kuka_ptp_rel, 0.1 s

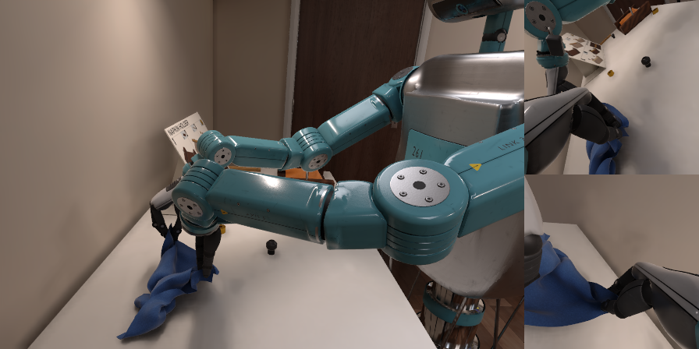R joints 58 5 -39 58 18 -67 25, 659 -98 71, -1 0 -100, 99 10 -1, 0, tips 15 39 125, 23 50 126, 4 46 125. L joints 71 11 -66 50 89 -65 -56, 574 31 72, 0 1 -100, -11 99 1, 0, tips 13 -37 125, 18 -51 125, 4 -50 125. Torso joints 346. Base. Camera 557 590 436, -14 -94 -30, -99 13 4

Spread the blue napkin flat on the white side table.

R: PTP_REL {A1 0.15, A2 0.20, A3 0.25, A4 4.18, A5 -2.03, A6 -5.27, A7 3.85}
L: PTP_REL {A1 1.18, A2 1.35, A3 0.59, A4 2.67, A5 -0.04, A6 -1.64, A7 2.41}
